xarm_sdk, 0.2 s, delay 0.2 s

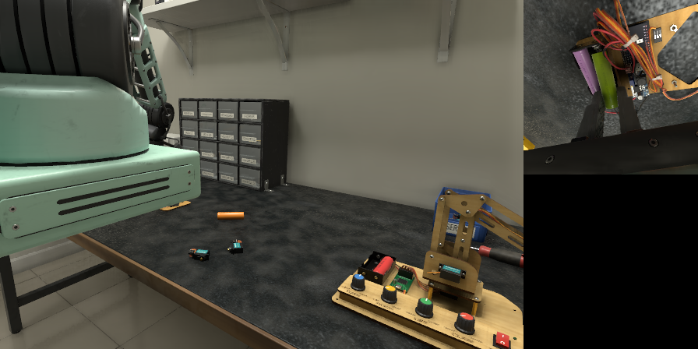R 583 338 798, -13 21 -97, -6 -98 -20, 17. Camera 94 -435 1041, 80 56 -22, 58 -81 2
arm.set_servo_cartesian([583.2, 338.3, 797.7, -168.4, 8.3, -2.1])
arm.set_gripper_position(133)

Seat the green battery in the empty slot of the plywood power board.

arm.set_servo_cartesian([591.5, 338.4, 793.9, -168.2, 5.2, -2.0])
arm.set_gripper_position(0)
